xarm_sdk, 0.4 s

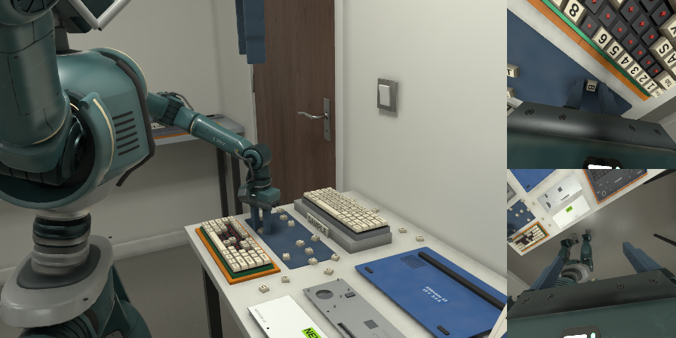R 330 -254 552, 0 0 -100, 0 -100 0, 110. L 385 358 15, 0 0 -100, -67 74 0, 28. Base. Camera 276 -852 599, 8 94 -32, 99 -10 -6
right.set_servo_cartesian([329.8, -253.9, 551.6, -180.0, 0.0, 0.0])
right.set_gripper_position(850)
left.set_servo_cartesian([384.7, 358.0, 15.4, 179.8, 0.2, -138.1])
left.set_gripper_position(220)
base.move(0.0, 0.0, 0.0)

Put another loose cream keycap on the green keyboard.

right.set_servo_cartesian([329.8, -253.9, 551.3, -180.0, 0.0, 0.0])
left.set_servo_cartesian([384.6, 357.9, 15.4, 179.8, 0.2, -138.1])
left.set_gripper_position(73)
base.move(0.1, 0.0, 0.0)
